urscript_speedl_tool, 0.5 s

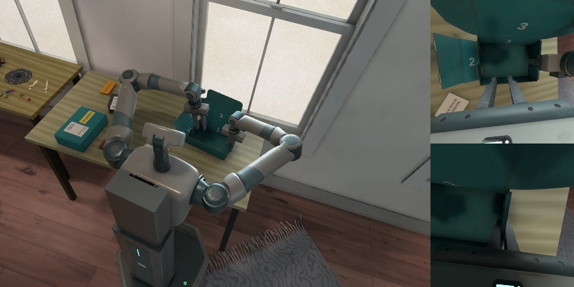R 234 1374 1077, 0 100 0, 89 0 -45, 9. L 51 1237 1115, 23 97 -2, 92 -22 -31, 32. Base. Camera 2178, 8 77 63, 99 -11 0

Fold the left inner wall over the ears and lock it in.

speedl(in_tool([0.000, 0.000, 0.000, 0.00, 0.00, 0.00]), a=5) # right
rq_move(255) # right
speedl(in_tool([0.069, -0.206, -0.039, -0.10, -0.11, 0.19]), a=5) # left
rq_move(175) # left
set_base([0.000, 0.000, 0.000])
